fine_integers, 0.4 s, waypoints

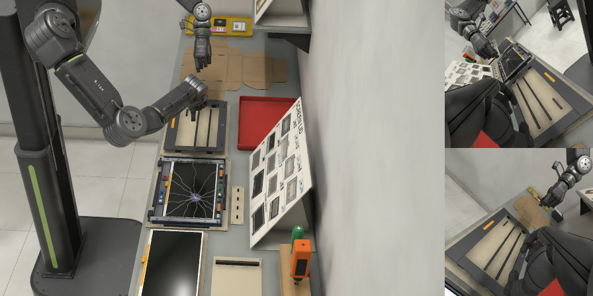R 422 29 161, 3 1 -100, -3 100 1, 20, tips 14 17 91, 14 61 91, 5 37 62, -8 34 55, -18 33 50. L 416 314 164, 3 1 -100, -3 100 1, 20, tips 13 -17 90, 14 -62 92, 5 -37 62, -8 -33 56, -18 -33 50. Base. Camera 585 -1557 1340, -3 77 -64, 100 6 2
42238,2884,16053,-416,31148,202,1977,1356,1678,9072,1370,6149,9125,507,3680,6221,-843,3400,5540,-1819,3299,4979,41554,31391,16419,-435,31131,198,2002,1350,-1681,9036,1351,-6223,9199,494,-3663,6194,-846,-3335,5572,-1820,-3296,5000,0,0,0

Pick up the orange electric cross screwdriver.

42765,2094,17175,407,31162,174,2003,1356,1620,9078,1333,6149,9125,509,3677,6183,-846,3403,5482,-1779,3305,4960,41076,30372,17166,-1109,31133,186,2017,1322,-1735,9037,1324,-6228,9192,496,-3668,6165,-852,-3367,5532,-1802,-3298,5005,19,-13,-1
